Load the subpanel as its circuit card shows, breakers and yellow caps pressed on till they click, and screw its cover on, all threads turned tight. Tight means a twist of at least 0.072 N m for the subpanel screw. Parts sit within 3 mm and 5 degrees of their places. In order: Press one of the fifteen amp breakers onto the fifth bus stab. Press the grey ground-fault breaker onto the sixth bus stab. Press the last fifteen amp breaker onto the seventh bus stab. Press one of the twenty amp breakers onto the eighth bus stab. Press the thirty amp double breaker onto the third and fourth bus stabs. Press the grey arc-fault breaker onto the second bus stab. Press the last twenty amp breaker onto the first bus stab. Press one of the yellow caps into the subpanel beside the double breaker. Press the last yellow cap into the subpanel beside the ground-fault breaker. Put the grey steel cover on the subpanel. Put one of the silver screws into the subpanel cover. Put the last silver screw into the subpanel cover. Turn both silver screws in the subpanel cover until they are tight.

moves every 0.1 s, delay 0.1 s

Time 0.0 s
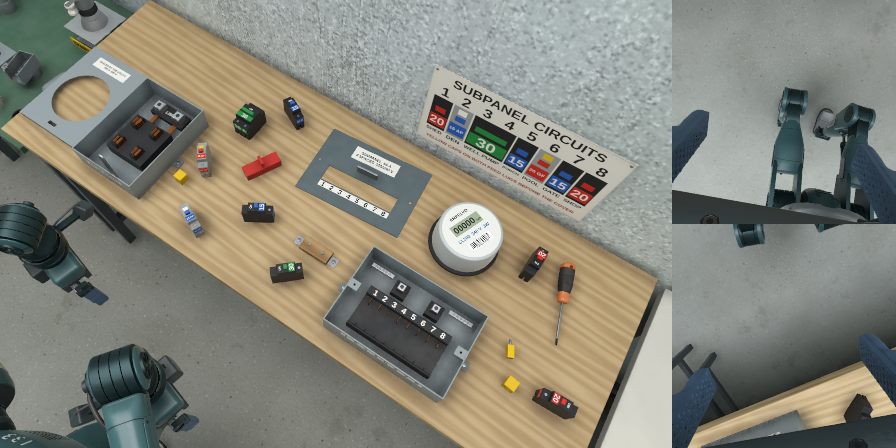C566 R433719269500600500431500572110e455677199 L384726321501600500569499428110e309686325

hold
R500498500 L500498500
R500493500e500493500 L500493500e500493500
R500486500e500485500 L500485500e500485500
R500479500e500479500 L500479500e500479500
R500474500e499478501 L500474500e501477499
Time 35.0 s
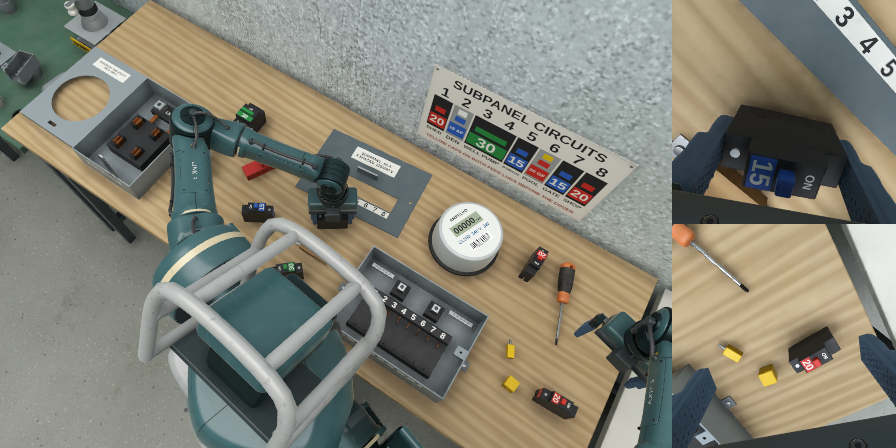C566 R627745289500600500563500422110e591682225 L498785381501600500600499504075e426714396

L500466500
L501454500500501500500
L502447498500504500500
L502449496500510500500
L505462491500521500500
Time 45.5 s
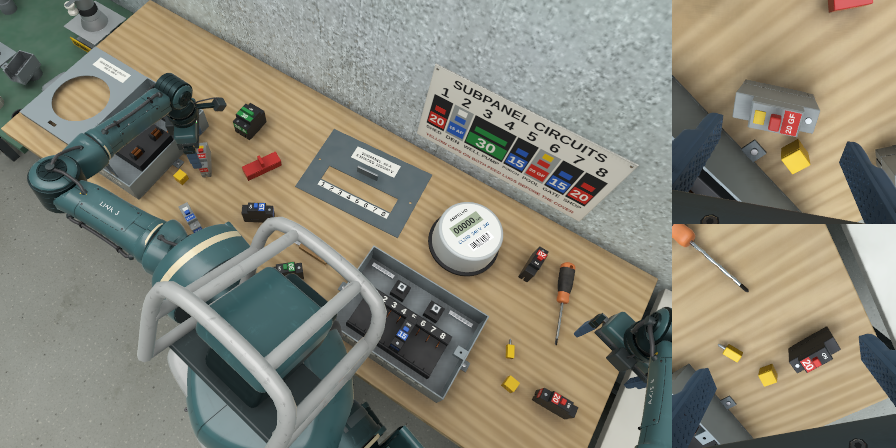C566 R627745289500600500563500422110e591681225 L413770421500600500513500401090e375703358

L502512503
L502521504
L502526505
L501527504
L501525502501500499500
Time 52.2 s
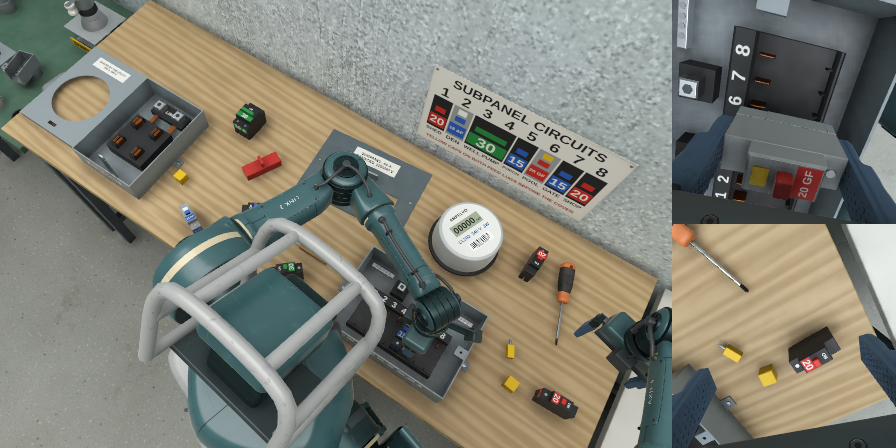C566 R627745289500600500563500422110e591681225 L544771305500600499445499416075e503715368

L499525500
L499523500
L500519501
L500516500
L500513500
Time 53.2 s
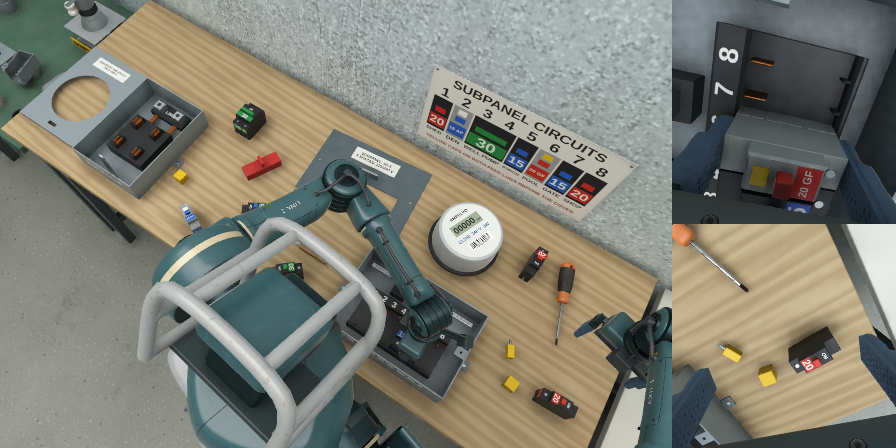C566 R627745289500600500563500422110e591681225 L544781305501600499445500416075e502720368

hold
hold
hold
L500496500500500500512
hold
hold
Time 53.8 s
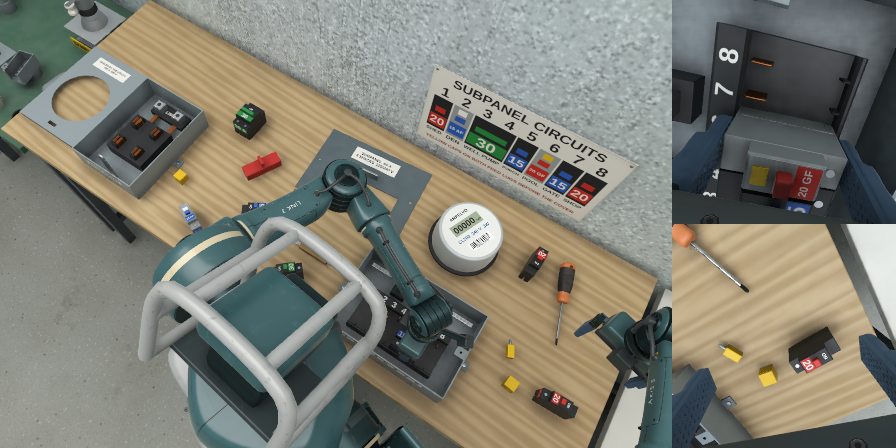C566 R627745289500600500563500422110e591681225 L544780305501600499445500416086e502719368

L499500500
hold
hold
hold
L500493500
L500483501
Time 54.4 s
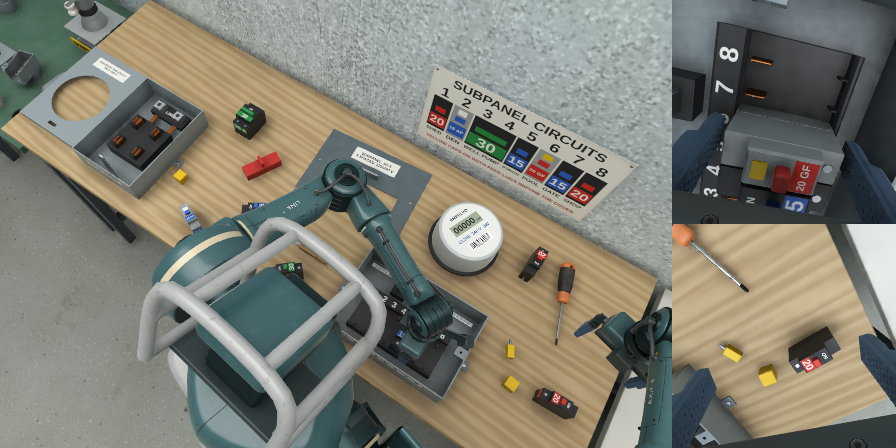C566 R627745289500600500563500422110e591681225 L544779305501600499445500416087e502719368

L497470503500501500500
L493463507500502500503
L483466515500506500500e487479519
L472474524500509500503
L461486534500512501500
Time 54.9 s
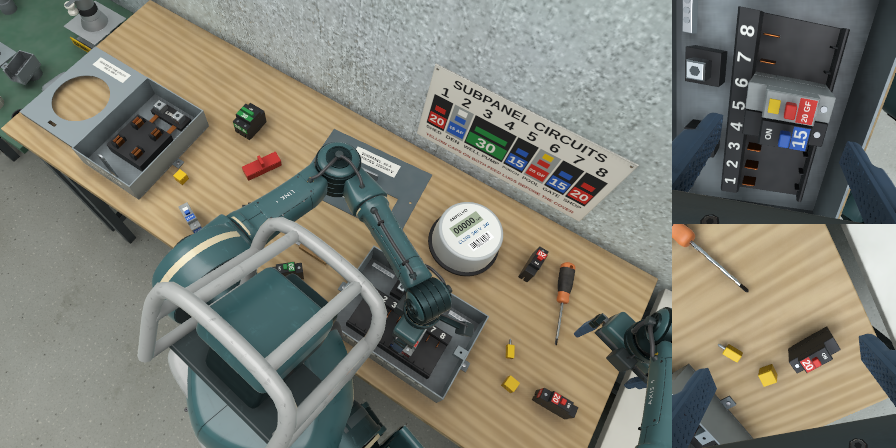C566 R627745289500600500563500422110e591681225 L537763311501600499439500421092e497710375

L454495541500514501500
L452500544500516501500
L453501545500516501500
L457501548500516501500
L461501551500516501500
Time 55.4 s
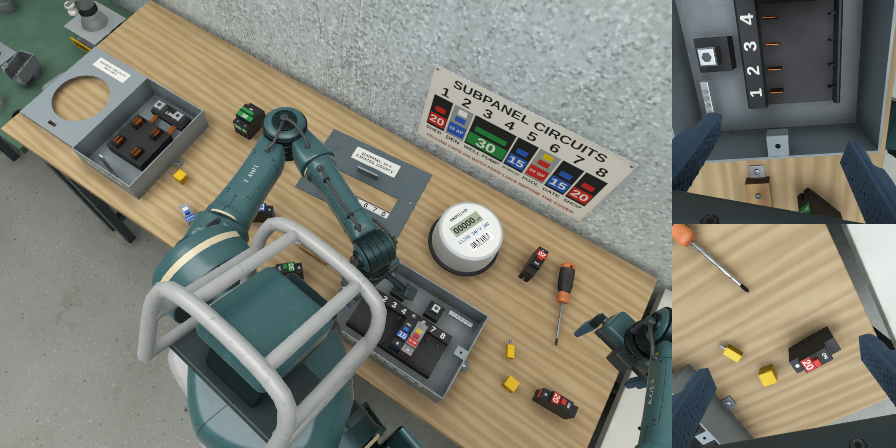C566 R627745289500600500563500422110e591681225 L513761333501600499420500440092e467709394

L466501555500516501500
L468501556500516501500e425495508
L466500555501515501500e425494501
L463500552501514500500e428495492
L458500547500514500500e427498484
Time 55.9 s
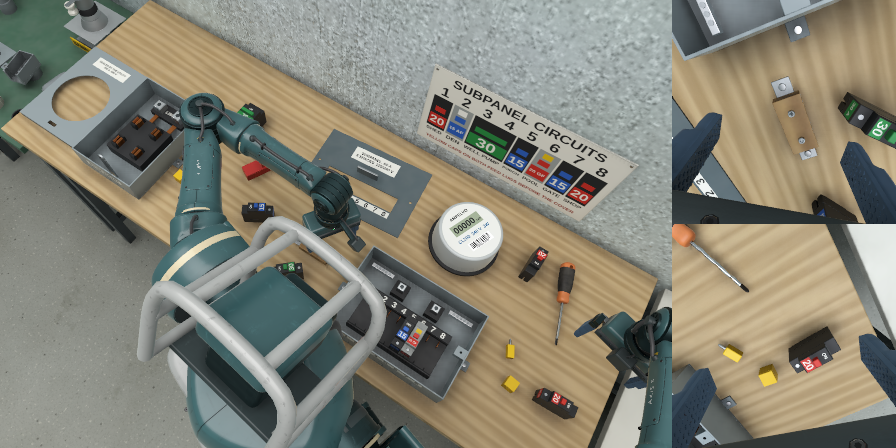C566 R627745289500600500563500422110e591682225 L494762362501600499406500465092e427708396

L453500543500513501500e428496478
L448501537500513501500
L445501531500514500500
L444502523501514500500
L446504517501513501500
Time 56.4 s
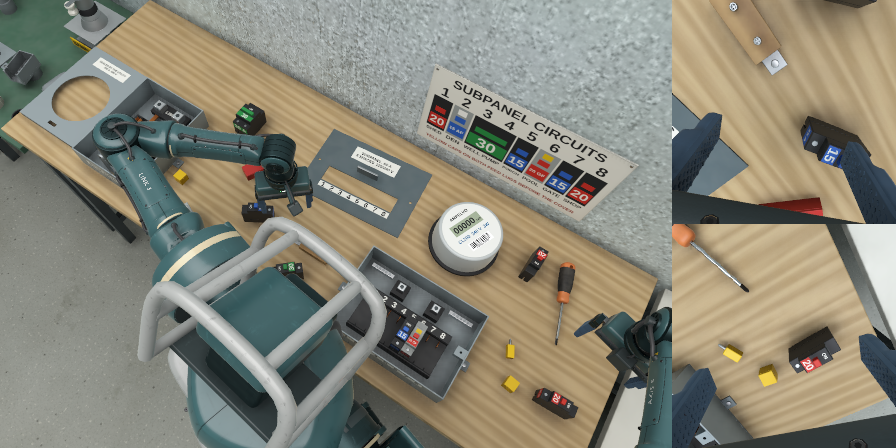C566 R627745289500600500563500422110e591681225 L466762380501600500401501489092e390705378

L457511511500511501500
L470516507500508500500
L484516503500504500500e489500486
L493514501
L499508500
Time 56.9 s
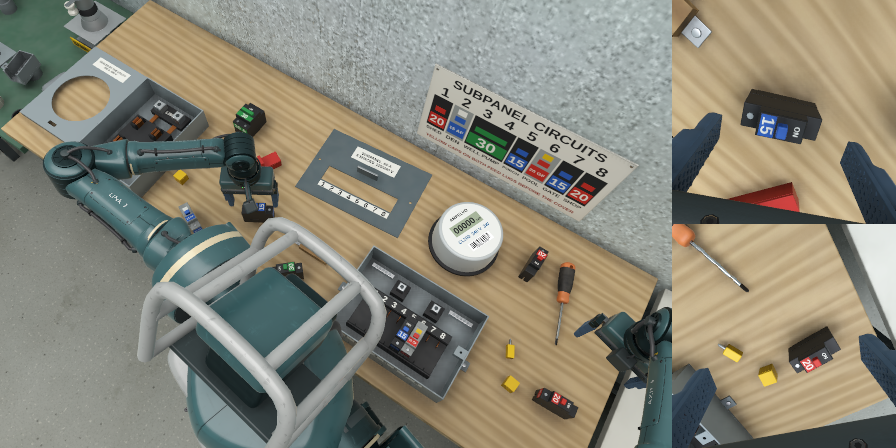C566 R627745289500600500563500422110e591681225 L451769383500600500400500501092e379704365

L500503500
hold
hold
L501505501
L501512502
L502521503
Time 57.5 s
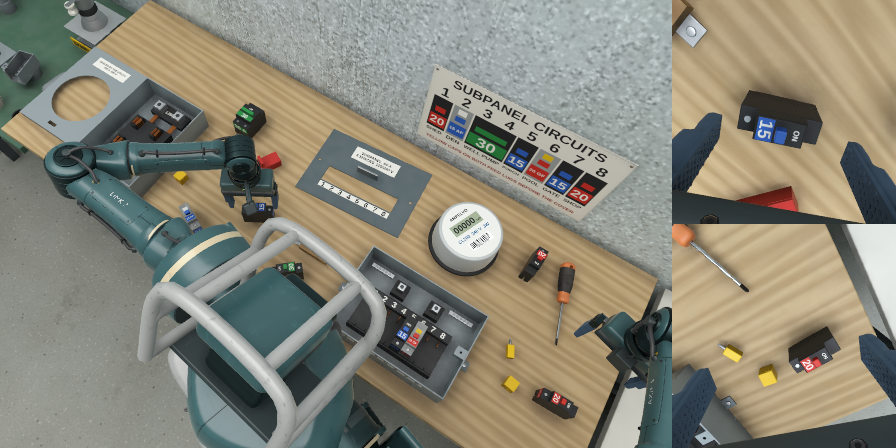C566 R627745289500600500563500422110e591681225 L452771383500600500400500501092e380704366

L502527503500501499500
L501528503
L500525502
L500517500
L500510500
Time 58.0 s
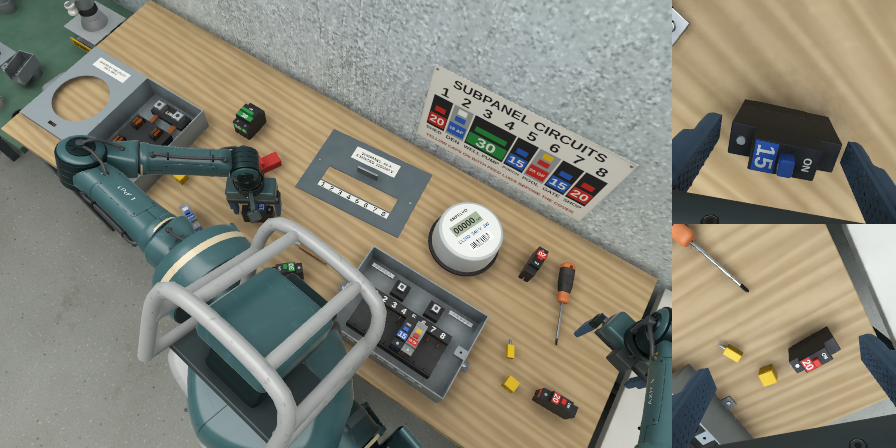C566 R627745289500600500563500422110e591681225 L452784385501600500400501502092e383704370

L500505500
hold
hold
L500499500500500500460
L500499500500500500460
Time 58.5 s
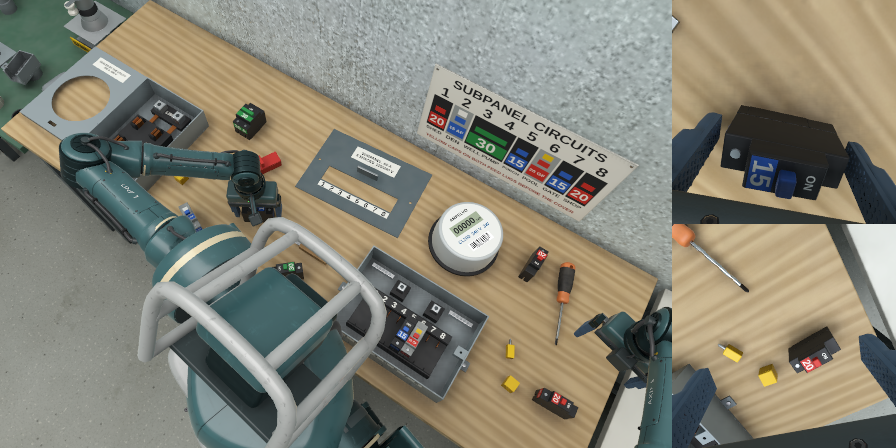C566 R627745289500600500563500422110e591681225 L452786385501600500400501502092e383704371

L500500500500500500460
L500500500500500500460
L500500500500500500490
L500500500500500500490
L500500500500500500490
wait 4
L500492500
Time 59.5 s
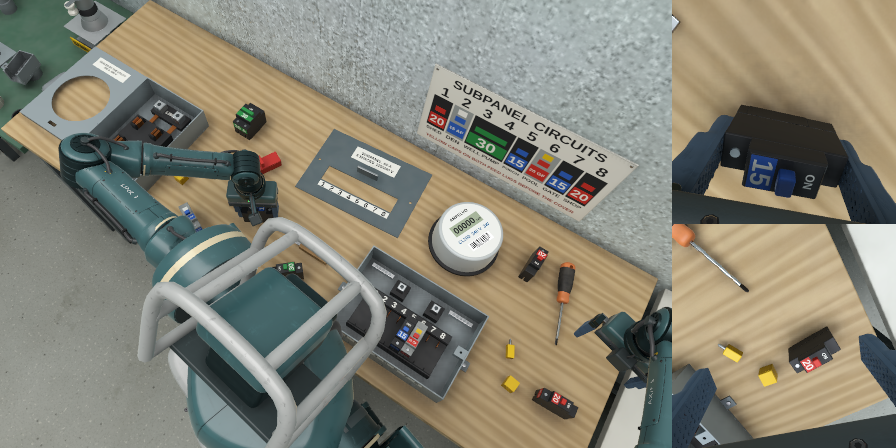C566 R627745289500600500563500422110e591681225 L452786385501600500400501502075e383704371

L500482500
L501467500e493501491
L501454500e492502489
L505448499500502500500e495503494
L512449498500506500500e505504505
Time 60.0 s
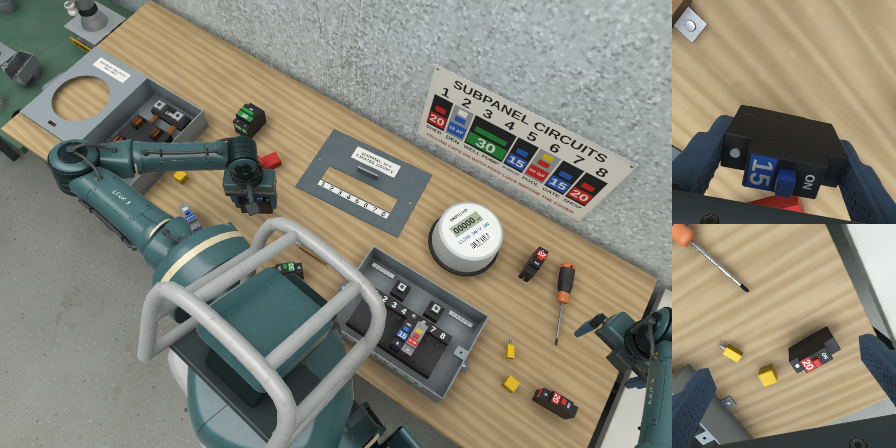C566 R627745289500600500563500422110e591681225 L453768384501600500400501502075e380704366

L526461494500513501500
L538476489500519501500
L549489483500525500500
L555496477500527500500
L557500469500528500500
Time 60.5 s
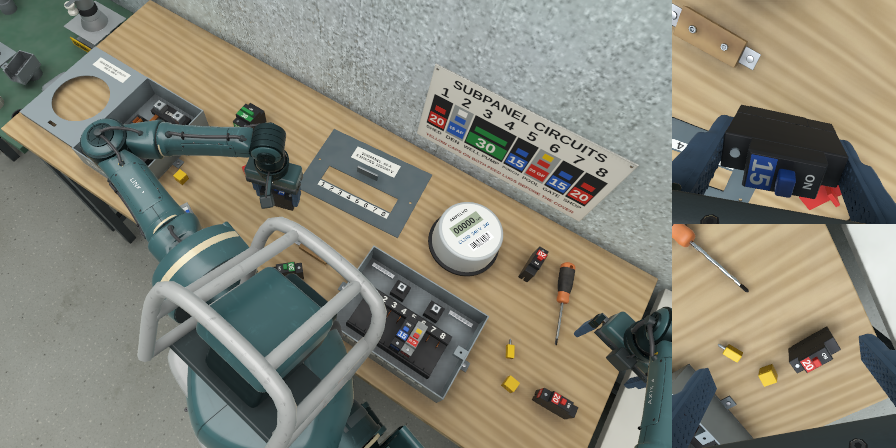C566 R627745289500600500563500422110e591681225 L474755378500600500407500538075e399705385

L554500464500527499500
L547500459499527499500e569499525
L543500454499527499500
L539500450500527500500
L536500446500529500500
